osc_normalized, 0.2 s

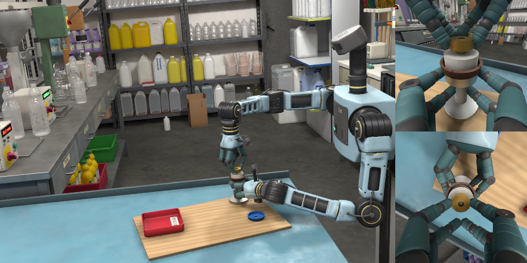R 534 45 147, 0 0 -100, 72 69 0, 25, tips 18 -21 131, 19 21 131, -19 7 127, -19 -7 127. L 517 64 75, 54 -82 -18, -84 -54 -1, 45, tips 19 31 130, 19 -31 131, -19 -16 130, -19 16 130. Base. Camera 582 1732 771, 4 -96 -27, -100 -2 -8

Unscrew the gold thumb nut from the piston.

[-0.013, -0.009, -0.010, -0.004, -0.002, -0.201, 0.52, 0.000, -0.040, 0.005, 0.000, 0.061, 0.013, 0.000, 0.020, 0.001, 0.000, -0.020, 0.001, 0.000, 0.000, 0.000, 0.000, 0.000, 0.000, 0.45, 0.000, 0.000, 0.000, 0.000, 0.000, 0.000, 0.000, 0.000, 0.000, 0.000, 0.000, 0.000, 0.000, 0.000, 0.000]
